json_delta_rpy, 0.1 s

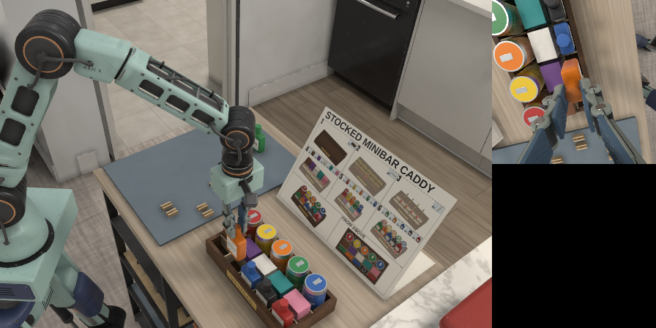R 510 55 1060, 0 0 -100, -80 -61 0, 19. Base. Camera 541 -671 1909, -1 74 -67, 100 4 2

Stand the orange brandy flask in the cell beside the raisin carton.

{"arm": {"position": {"x": 0.0, "y": 0.0, "z": -14.6}, "grip": 0.07}}
